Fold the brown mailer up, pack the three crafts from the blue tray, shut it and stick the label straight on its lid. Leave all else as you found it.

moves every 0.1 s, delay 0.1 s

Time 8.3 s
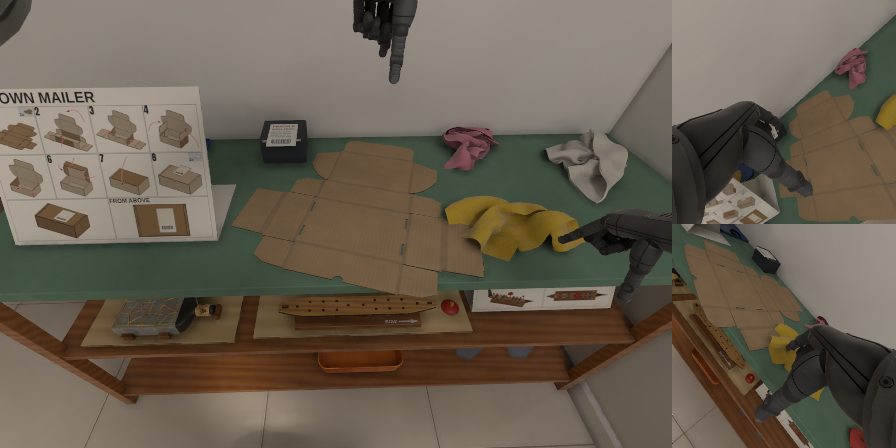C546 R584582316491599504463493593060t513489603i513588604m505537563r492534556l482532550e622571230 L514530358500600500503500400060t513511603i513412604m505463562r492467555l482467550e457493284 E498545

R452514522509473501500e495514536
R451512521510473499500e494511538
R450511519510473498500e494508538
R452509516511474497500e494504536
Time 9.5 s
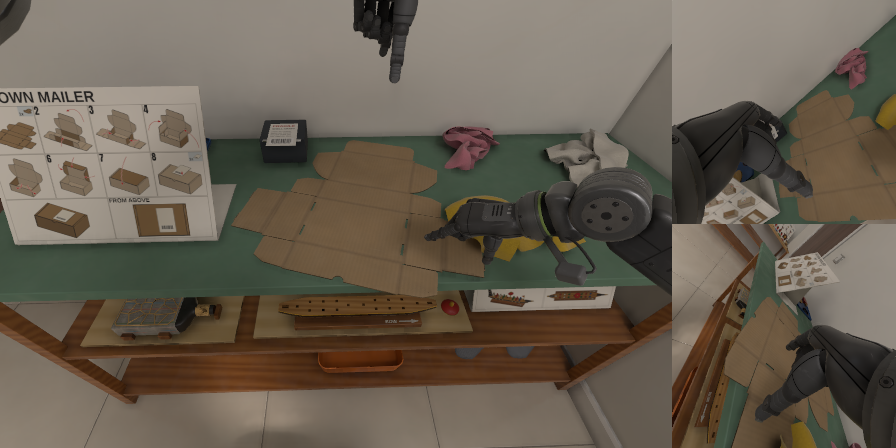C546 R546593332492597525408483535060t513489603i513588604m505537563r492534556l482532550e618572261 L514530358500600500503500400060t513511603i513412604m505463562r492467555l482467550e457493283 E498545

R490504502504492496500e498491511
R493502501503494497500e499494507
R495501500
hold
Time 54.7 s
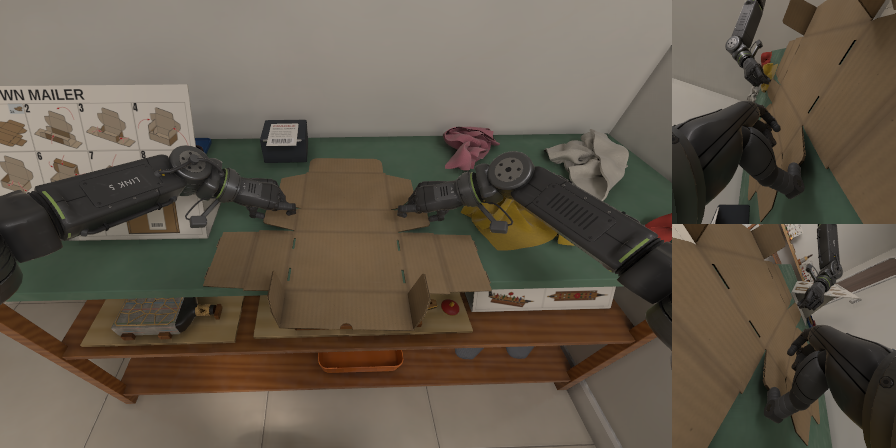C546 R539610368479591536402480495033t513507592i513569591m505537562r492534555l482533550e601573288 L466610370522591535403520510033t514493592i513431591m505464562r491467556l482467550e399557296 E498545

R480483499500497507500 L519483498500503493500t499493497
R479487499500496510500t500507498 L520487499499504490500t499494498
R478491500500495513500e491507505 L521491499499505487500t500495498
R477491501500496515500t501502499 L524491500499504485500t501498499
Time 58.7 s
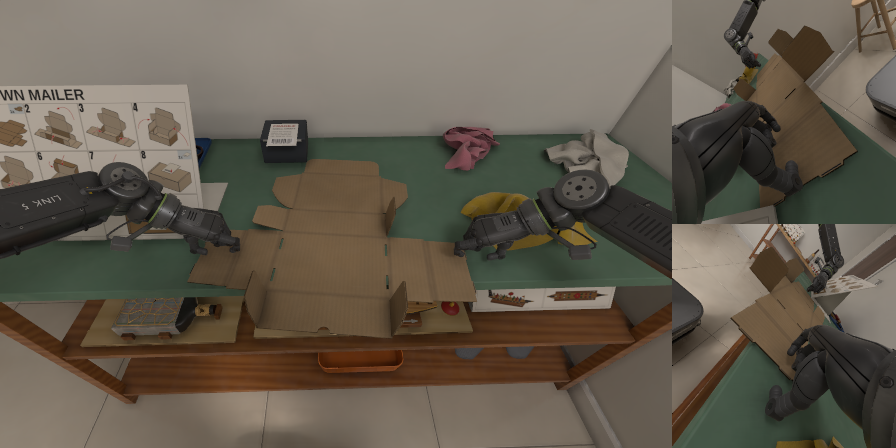C546 R564615344486599509401486501031t513509591i513569591m505537562r492534555l482533550e615566273 L439615348514599508401514503030t513490591i513431591m505464562r491467556l482467550e384551283 E498545

R494468500500501499500 L501477501501500499500
R475463503500503498500 L505467507504497498500
R451470505500506497500 L510466515507493496500
R430483509500508496500 L517476528512487493500
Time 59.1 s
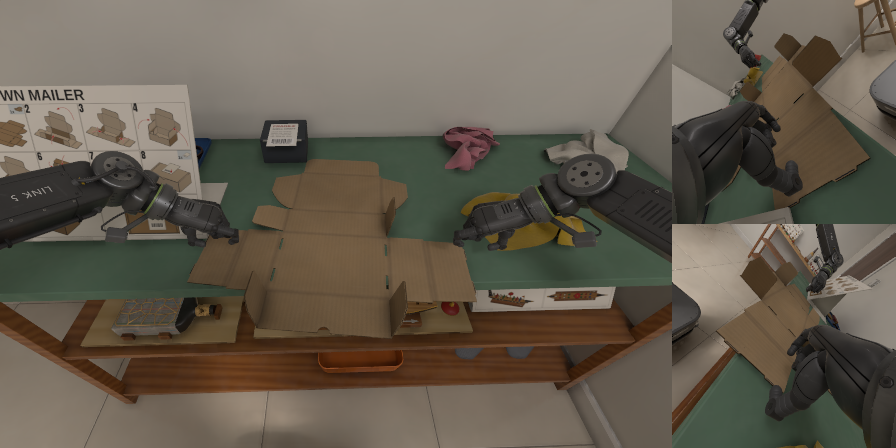C546 R561607345488599509401487503031t513509591i513569591m505537562r492534555l482533550e615563273 L440608349515598510401515502030t513490591i513431591m505464562r491467556l482467550e384549282 E498545

R418494511500509495500e474501537 L524489538517483490500
R414502512501509495500 L528499544520480488500
R416507512501509496500 L529506545520480488500
R425516512501507497500 L525513539518484489500
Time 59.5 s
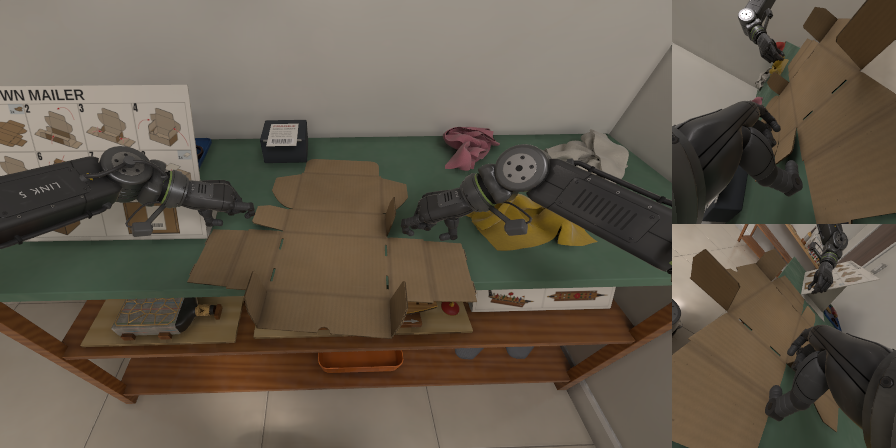C546 R536605349495599510401494513031t513509591i513569591m505537562r492534555l482533550e608564284 L448605361521593530404525488030t513490591i513431591m505464562r491467556l482467550e385550283 E498545

R437524513502505498500 L520520531514488491500
R454529512 L515525521509493492500
R468528509 L511526514506497494500
R482525505 L510521507504500495500
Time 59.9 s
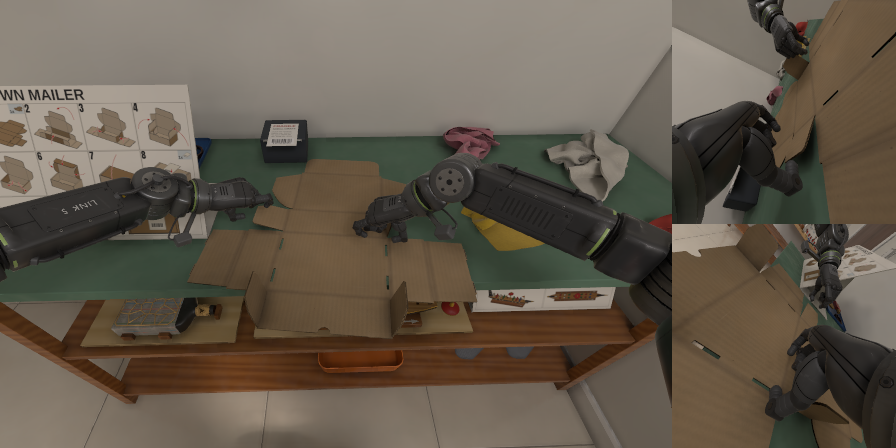C546 R517612353498599511402496518031t513509591i513569591m505537562r492534555l482533550e596567295 L455610372526586545409537481030t513490591i513431591m505464562r491467556l482467550e389558286 E498545

R491521502e490508505 L511514502
R497514500 L511507499502501497500
L512502498502501497500
L511500498
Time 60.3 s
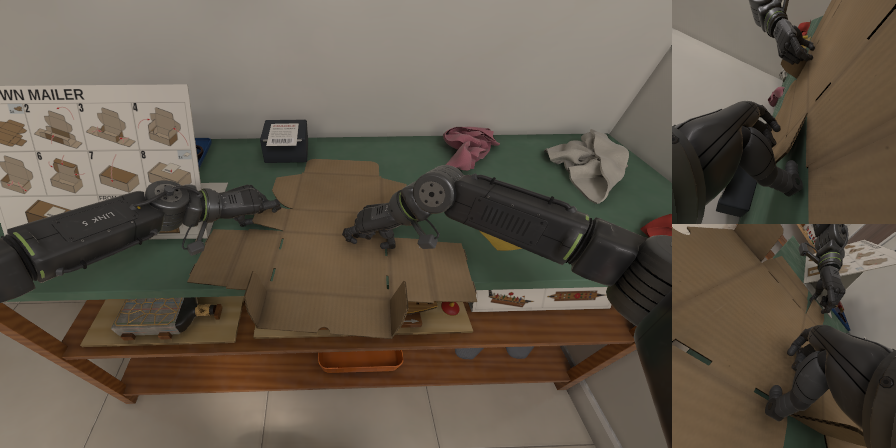C546 R514618355498599511402496518031t512509591i513569591m505537562r492534555l482533550e592570297 L458615373529583547411541483030t513490591i513431591m505464562r491467556l482467550e391565288 E498545

Rt501500500 L510499499501501497500
L508495499501501497500
L507489498501501497500
L507482498502502496500
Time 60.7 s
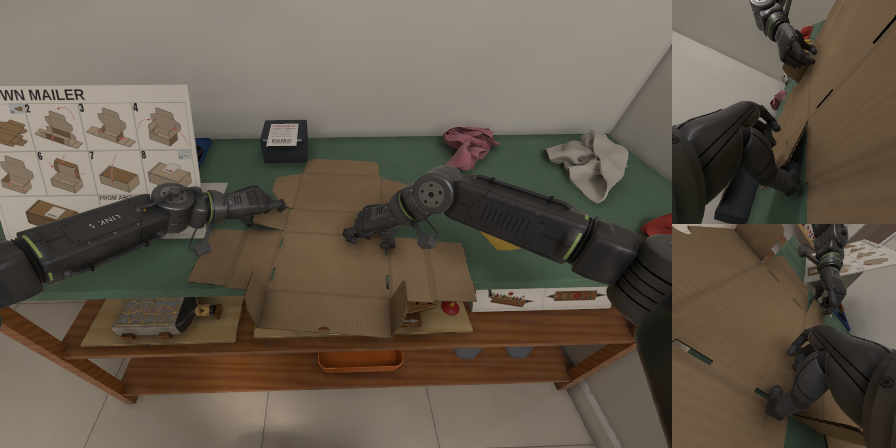C546 R514618355498599512402496518030t512510591i513569591m505537562r492534555l482533550e592569298 L461614373532582548412544484030t513490591i513431591m505464562r491467556l482467550e392567288 E498545

Rt501500500 L509477498502502495500
L513475498502503494500
L517474497503503493500
L524476496503503493500
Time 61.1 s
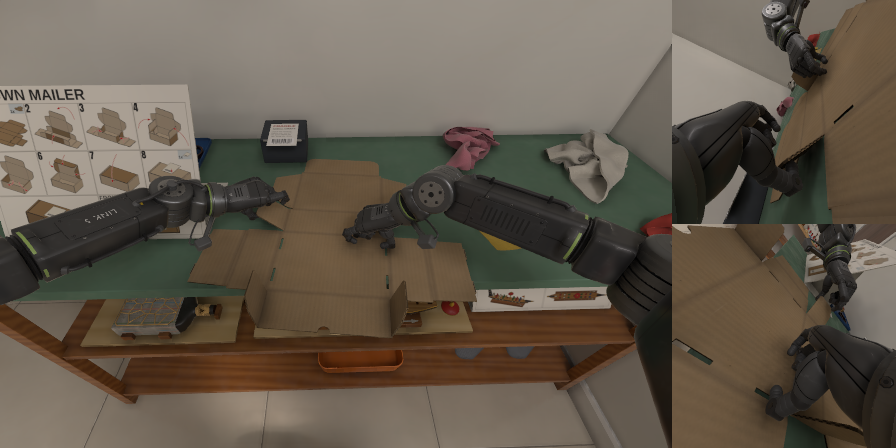C546 R514618355498599512402496518030t512510591i513569591m505537562r492534555l482533550e592569298 L464607373538579548414549487030t513490591i513431591m505464562r491467556l482467550e392566288 E498545

L530480496502502494500
L536487497498502496500
L540494497494501498500
Rt502500500 L540503498491501500500
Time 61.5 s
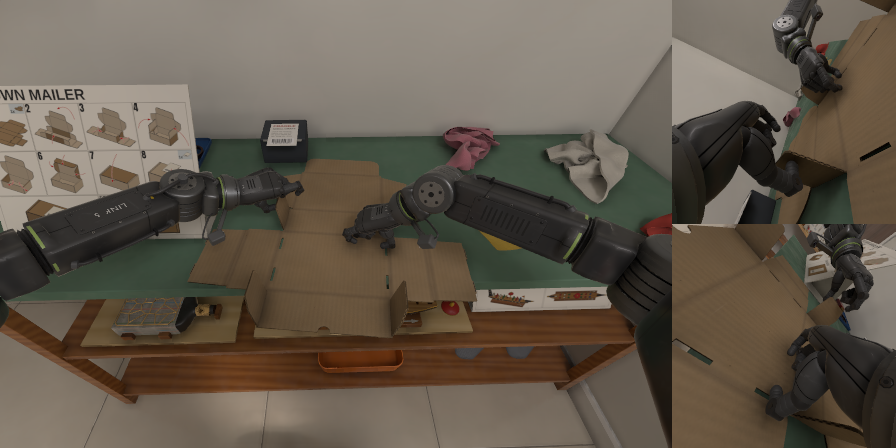C546 R514618355498599512402496518030t512510591i513569591m505537562r492534555l482533550e592569298 L474601372544576548417554490030t513490591i513431591m505464562r491467556l482467550e393566290 E498545

L536511498490500500500
L529516498491501498500
L523519498493501494500
L516519499496498493500
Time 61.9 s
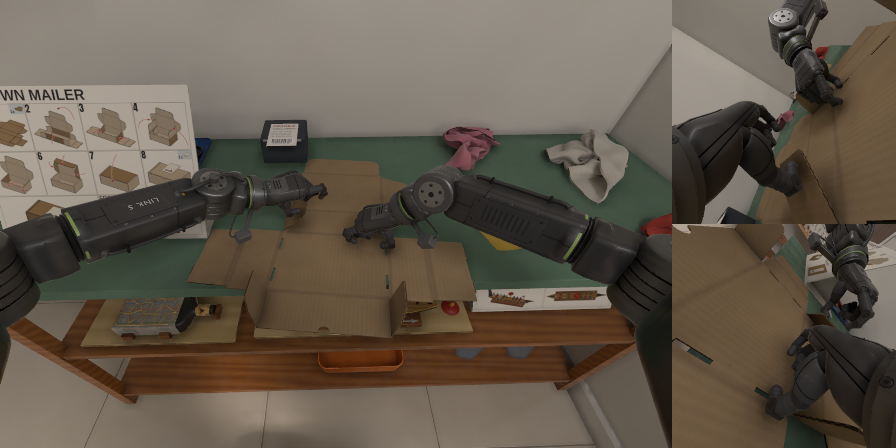C546 R514618355498599512402496518030t513510591i513569591m505537562r492534555l482533550e592569297 L485605371545580539417554485030t512490591i513431591m505464562r491467556l482467550e400564295 E498545

L512518500498494494500t501500500
L507514500499493497500
L504511500500494498500
hold
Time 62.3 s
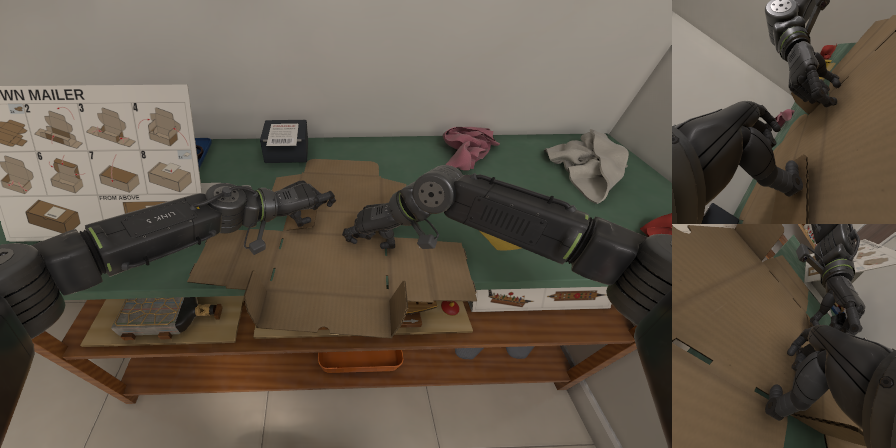C546 R514618355498599512402496518030t513510591i513569591m505537562r492534555l482533550e592569297 L489610371548579539421558479030t513490591i513431591m505464562r491467556l482467550e403571296 E498545

L500502499500499500500
L498492499500503503500t500501500
L494483499500507506500
R500501499 L486475500502506508500
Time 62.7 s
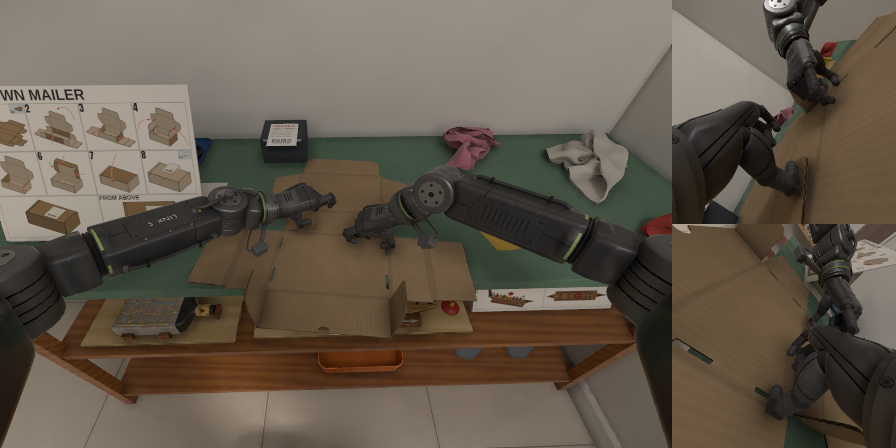C546 R514618355498599512402496518030t513510591i513569591m505537562r492534555l482533550e592569298 L489610371547579539421557479030t513490591i513431591m505464562r491467556l482467550e403571296 E498545

R500496499 L477472500505503510500
R500486499 L469473501506499512500
R501475498t502499500 L465477501505498513500
R507467493499497501500t499500500 L467480496501505514500
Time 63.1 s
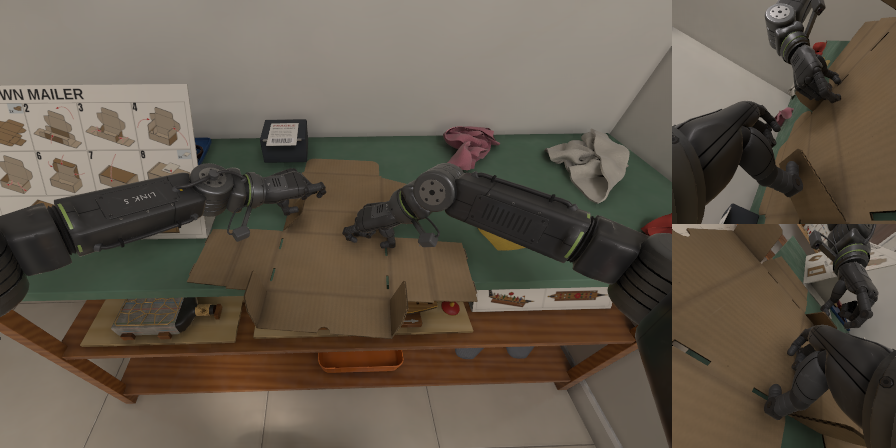C546 R514616354498599511402496518030t514510591i513569591m505537562r492534555l482533550e592569297 L481602371539582542414549484031t513491591i513431591m505464562r491467556l482467550e399560295 E498545

R516466488499494502500 L471483491495514515500t500499500
R530467482499491503500 L470484485489524517500
R545470478499491504500 L465485479485529518500
R558479476499493504500 L453491472485525516500
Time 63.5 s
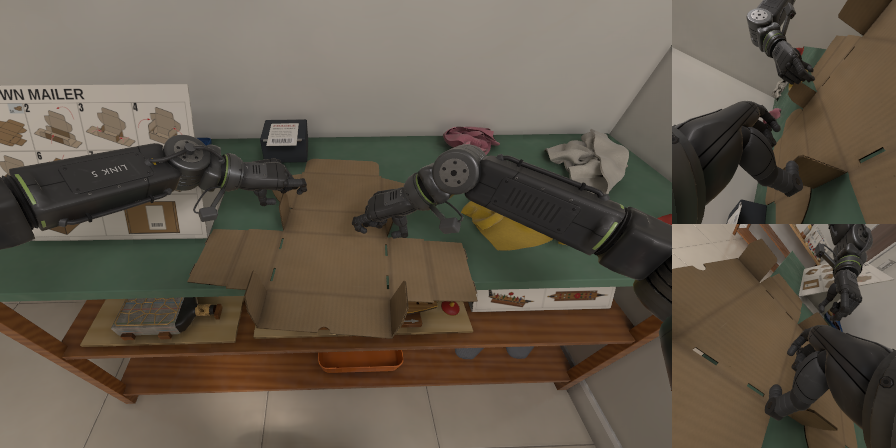C546 R519606351495599511401494512030t513510591i513569591m505537562r492534555l482533550e596565295 L471597368531589533406534496030t513490591i513431591m505464562r491467556l482467550e397550294 E498545

R567489475499496504500e541492458 L440500466486517514500
R571497476499498504500e540493453 L430509462488509511500
R571503477500499504500e535493453 L426515462490504509500
R563514480e527497459 L432524466492501507500
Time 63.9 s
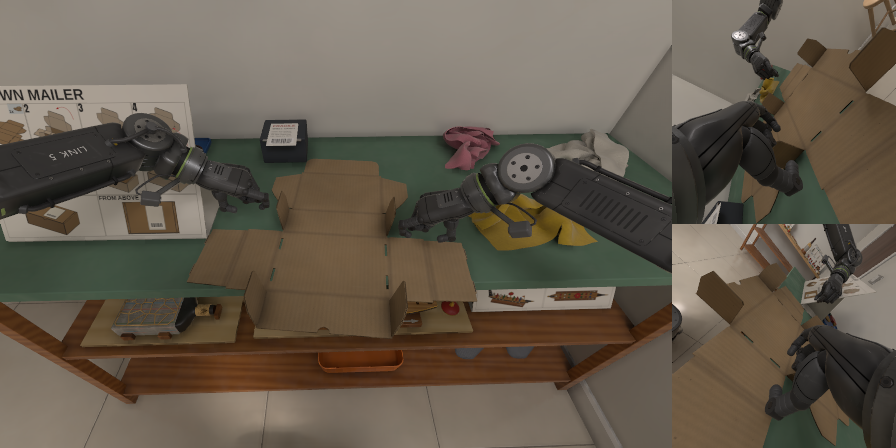C546 R540602343490599510401489507030t513510591i513569591m505537562r492534555l482533550e609563282 L452598358521597515402520510030t513490591i513431591m505464562r491467556l482467550e393545291 E498545

R553525485500499502500e518502468 L442533472493500506500
R537534490e510505480 L460542481
R524537495499500501500 L476544489
R512528497 L489533495
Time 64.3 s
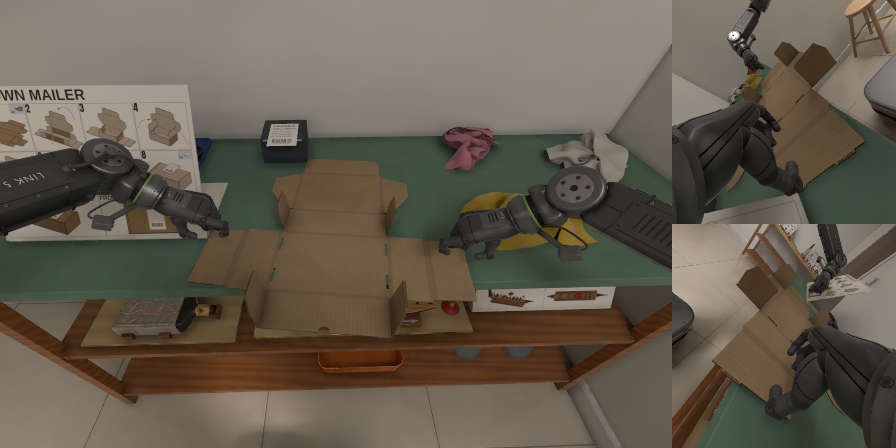C546 R555609339487599510401486507030t513510591i513569591m505537562r492534555l482533550e617563271 L435608350516598508402515509030t513490591i513431591m505464562r491467556l482467550e385547283 E498545

L495519498
L499507499500500501500
R501501499
L500500499
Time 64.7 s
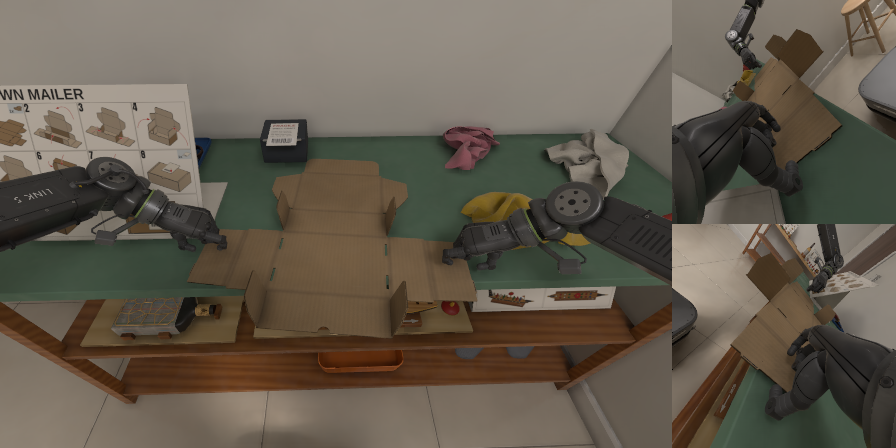C546 R558615339487599510401486507030t513510591i513569591m505537562r492534555l482533550e617564269 L433615349515599508401514509030t513490591i513431591m505464562r491467556l482467550e385551283 E498545

hold
R498502499500500499500 L501502499500500501500
R496508499500500497500 L504508498500500503500
R494511499500500496500 L506511498
R493510500 L507510498500500503500
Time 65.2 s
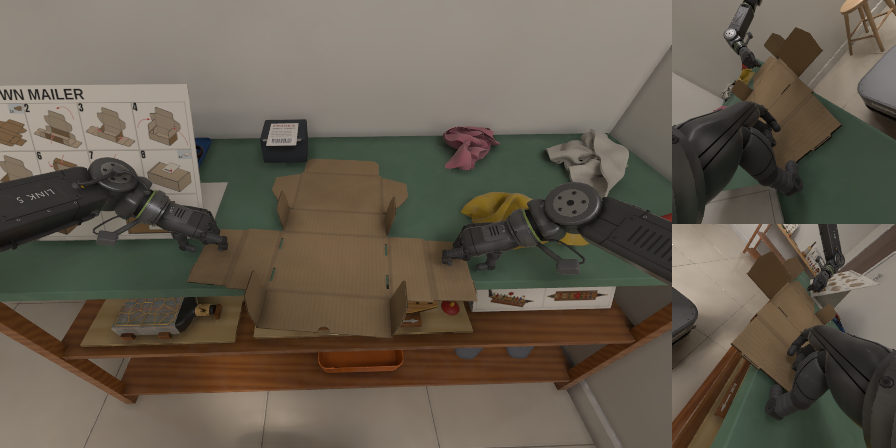C546 R557616339488599509401487507030t513510591i513569591m505537562r492534555l482533550e617564269 L433616349513599507401513509030t513490591i513431591m505464562r491467556l482467550e385551284 E498545

R493506500 L507506499
R494502500 L507502498e503496503
R494501499500500501500 L506501498500500499500
R495500500500500503500 L505500499500500497500
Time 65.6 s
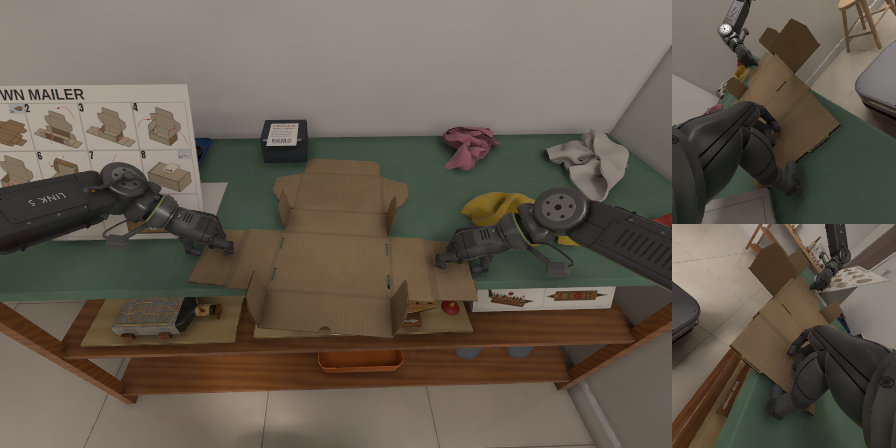C546 R555618339491599509401490507030t513510591i513569591m505537562r492534555l482533550e616565271 L435618349511599507401510509030t513490591i513431591m505464562r491467556l482467550e386551285 E498545

R496498499500500506500 L503497499500500494500
R498494499501499509500 L502493499499501491500
R498490499501499511500 L501489499499501489500
R499485499501499511500 L501485499499501489500t500498499
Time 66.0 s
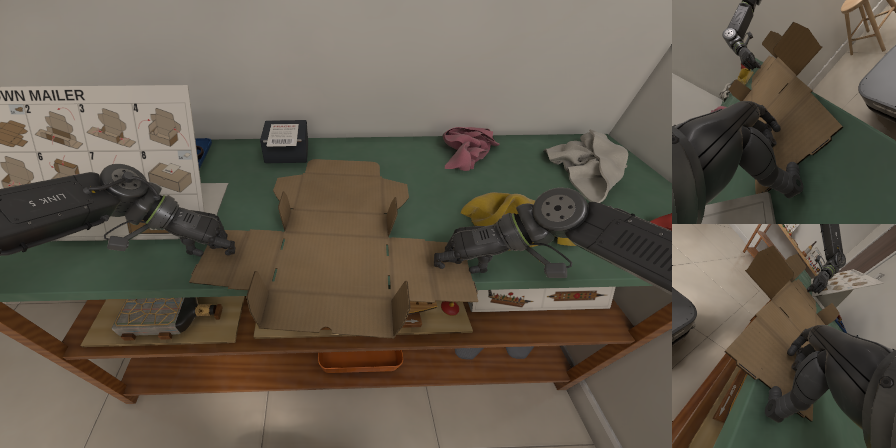C546 R554618339486599510401485507032t513508591i513569591m505537562r492534555l482533550e616566271 L436618349515599507402515509032t513492591i513431591m505464562r491467556l482467550e386551285 E498545

R497482499501499509500t500503499 L502483498500501491500
R495481499 L504482498t499497498
R493481499t499504499 L507481498t499496498
R490480500 L510479498500500498500
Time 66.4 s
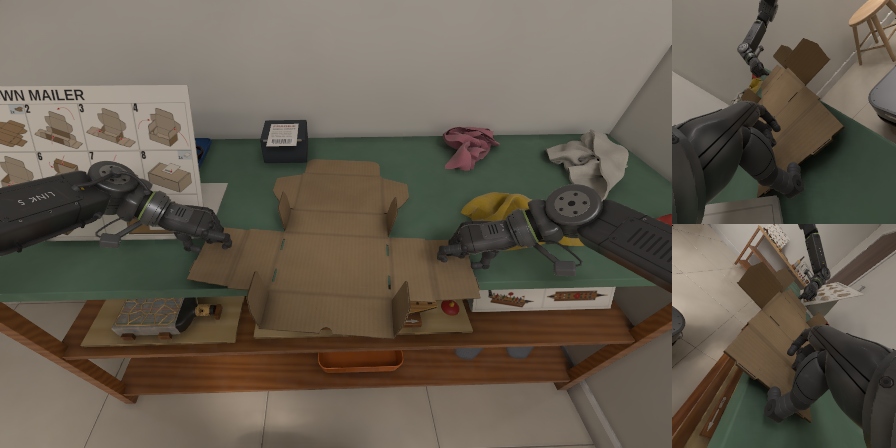C546 R554613339476597511403476506033t513508592i513569591m505537562r492534555l482533550e617566269 L436613348525597506403524510032t514492591i513431591m505464562r491467556l482467550e385552284 E498545

R487479500t499505498 L514479498
R484479500t499505498 L517479498t499496498
R481481501 L520481498t499496498
R477483501 L523484498
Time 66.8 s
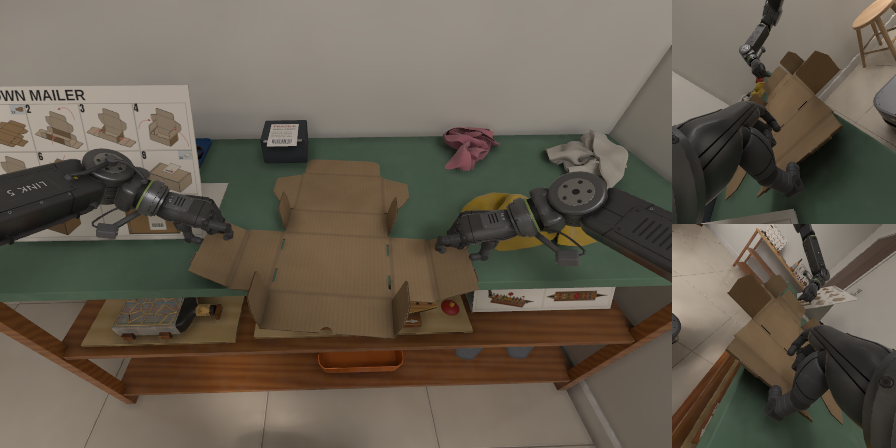C546 R551607339476596511403475506031t513510591i513569591m505537562r492534555l482533550e617565270 L439606348526596507404525510031t513491591i513431591m505464562r491467556l482467550e385549283 E498545

R475487501 L526487497
R473490502 L527490498t499498499
R471493502 L529494497
R469497502t500499500e491501515 L531498497
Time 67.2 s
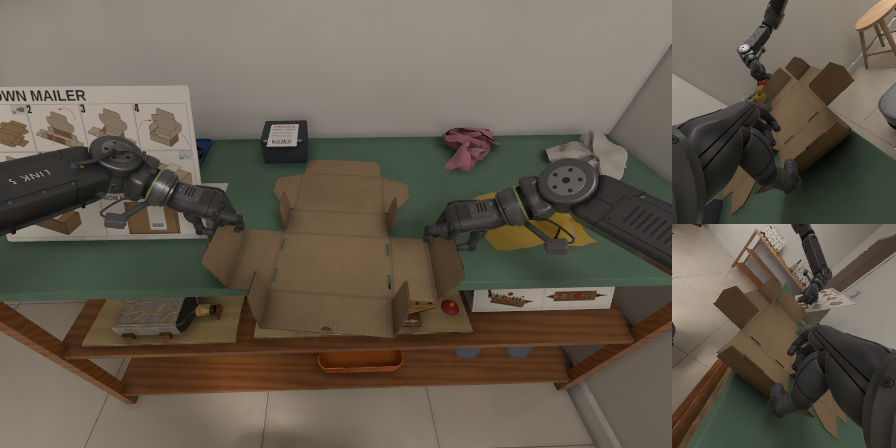C546 R544601340476596511403475506028t512513590i513569591m505537562r492534555l482533550e615564274 L446601348526596507404525510027t512487590i513431591m505464562r491467556l482467550e385547284 E498545

R468500502 L532502497t500502500
R469504502 L531507497
R476510501500500497500t501499500 L524513498500500503500t500504501
R487517500500501491500t501498500 L513520499501499509500t500505501
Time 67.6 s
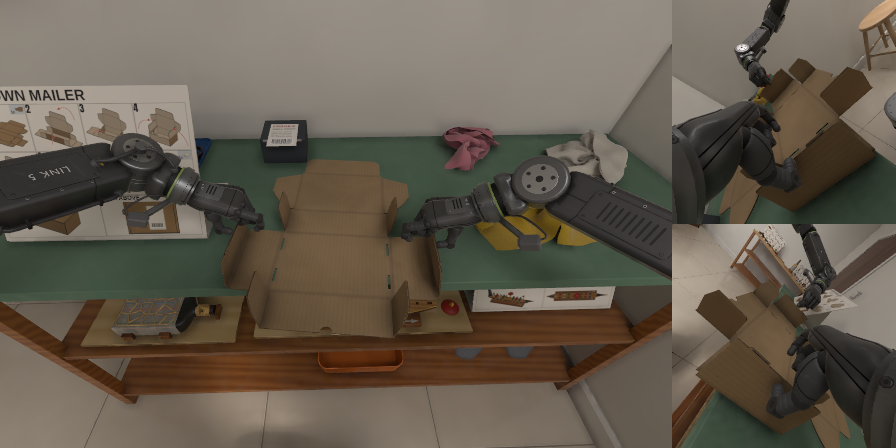C546 R534601341476596510403475505029t512512590i513569591m505537562r492534555l482533550e612565279 L456600347526596506404525510026t512486590i513431591m505464562r491467556l482467550e388546287 E498545

R498523500499501484500 L500526500501499515500
R507525499499502480500 L492527500502498519500t501505500e512485510
R512524498499502479500 L488524500502498520500e512483509
R514522498499502480500 L487520500502498520500
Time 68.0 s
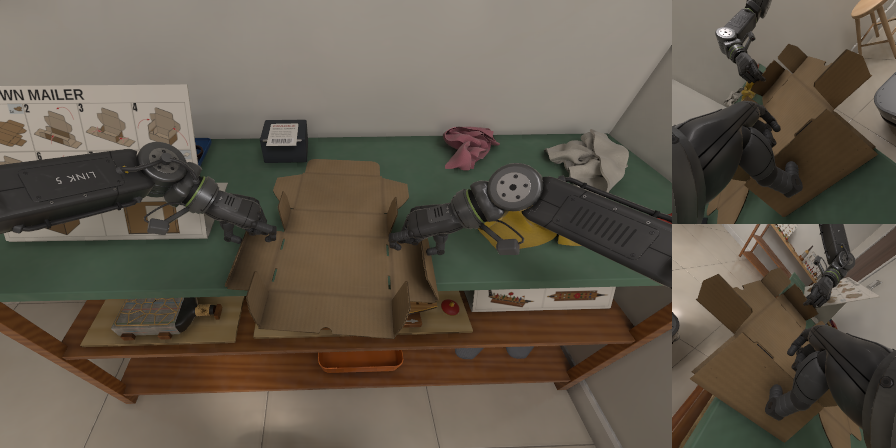C546 R533607341489599509401488507030t513510591i513569591m505537562r492534555l482533550e609565282 L458608347513599507401512509031t512491591i513431591m505464562r491467556l482467550e391544289 E498545

R510515499499502484500 L490513500502499517500
R504505499 L495504500t500500499
R499494499 L501494499t500499499
R495487499500500498500 L504487499
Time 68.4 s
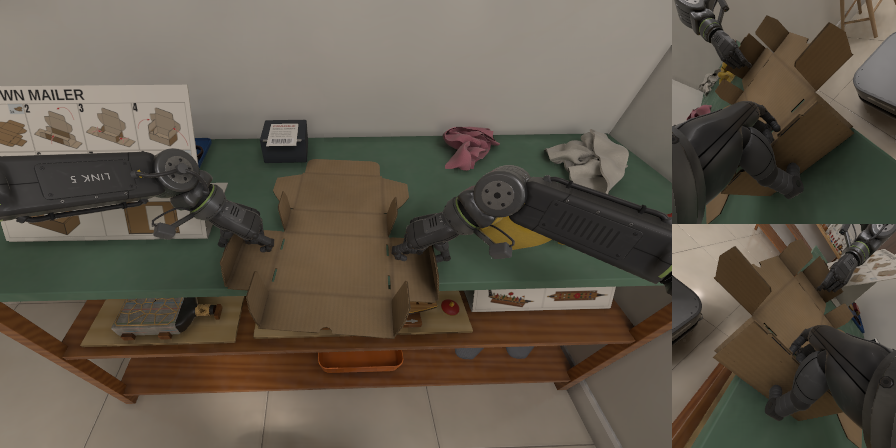C546 R537613341508599508401507509031t513510591i513569591m505537562r492534555l482533550e608564284 L454613347494599509401493507032t513492591i513431591m505464562r491467556l482467550e394539292 E498545

R493483500 L507483498t500499499
R491481500 L509481498t500499499
R489479500 L510480498t500499499
R488479500 L512480498t500498499
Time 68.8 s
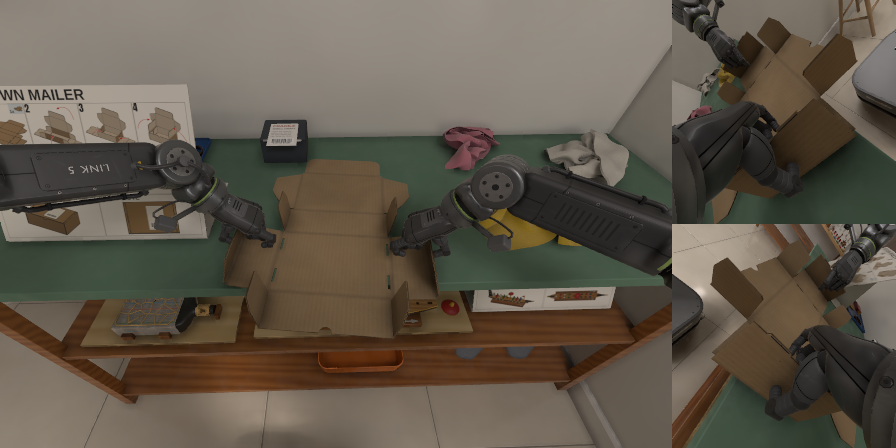C546 R535609341509599508401509509031t513509591i513569591m505537562r492534555l482533550e607562285 L455608347492599510401491507031t513491591i513431591m505464562r491467556l482467550e395536292 E498545

R487480500 L513480498
R486481500l501500500e492492510 L514481498
R487485500e493492509 L513484498
R490490500t499503499 L510489499t499497499
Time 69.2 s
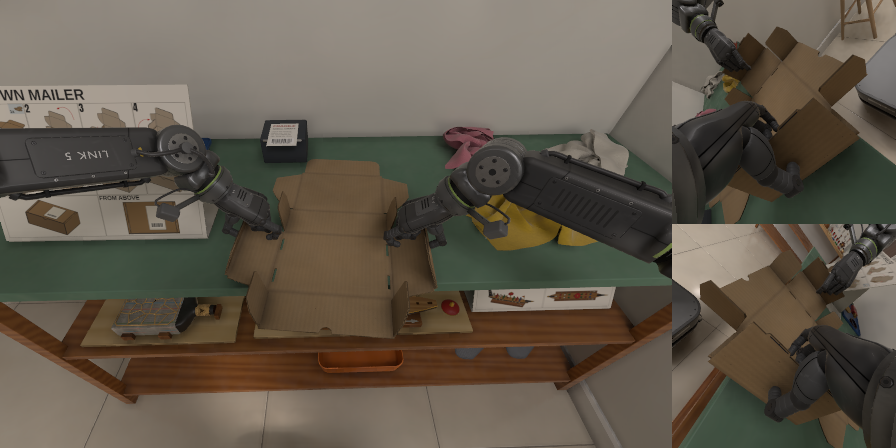C546 R532602341510599508401509509032t513508591i513569591m505537562r492534555l482533550e605560288 L459602347492599510401491507032t513492591i513431591m505464562r491466556l482467550e396533292 E498545

R498497499500500502500 L502496499499500498500
R508503498500500505500l500499499 L492503500499500495500
R516508497501499512500t499504499 L484508500499500489500t499496498r501500499
R522511497501498520500 L478511500498501480500
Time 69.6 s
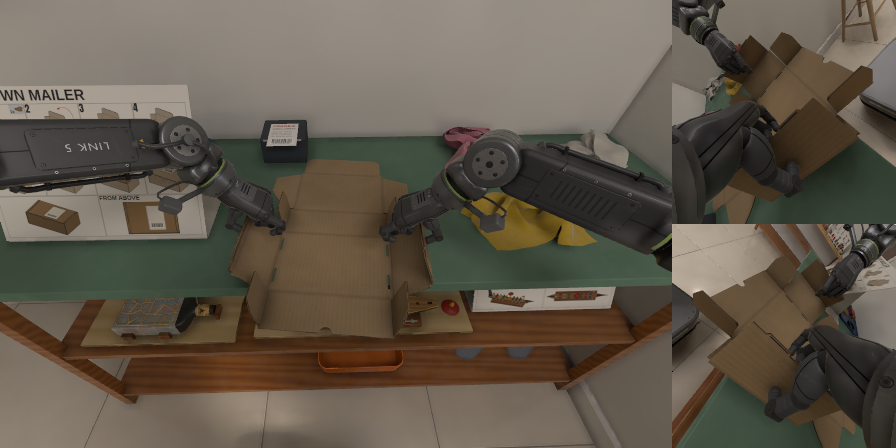C546 R530600341508599508401508508032t513508591i513569591m505537562r492534555l482533550e605559289 L460600347493599509401492508031t513491591i513431591m505464562r491466556l482467550e397532292 E498545

R524512497502498527500t499503499 L476511500498502473500
R525511497502498529500 L475512500498502470500
R524503497503499525500 L476503501499502475500
R522487498 L478488501l500501501
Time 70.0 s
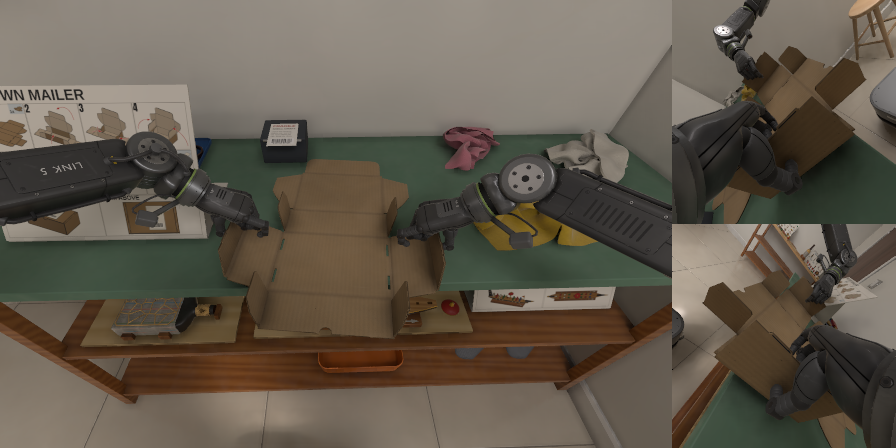C546 R536604340484598509402483506029t512511591i513569591m505537562r492534555l482532549e612564279 L454603347517598507402517509028t513488590i513431591m505464562r492466555l482467550e389543287 E498545

R518471498501500505500 L481471501500500494500t500501500
R514459498500501498500t501498500 L486459500500500502500t500503501
R506454499499501492500 L494454500500499508500
R497453500499501486500e494478516 L503453499501499513500
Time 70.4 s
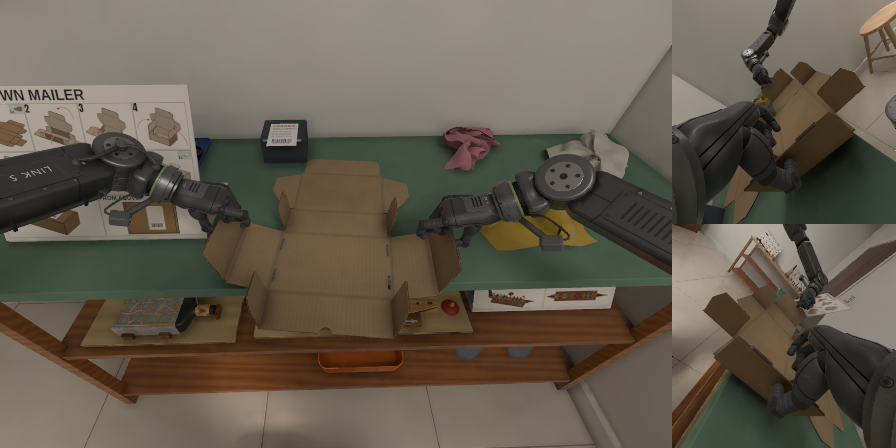C546 R542597340472595511404472505028t512512590i513569591m505537562r492534555l482532550e615563273 L448597347529596506405528510028t512488590i513431591m505464562r492466555l482468551e385546284 E498545

R492460500499501486500t500499500e492479518 L508461499501499514500t501501500l500499500
R493474500499501490500 L507475499501499510500
Lr499500500
hold
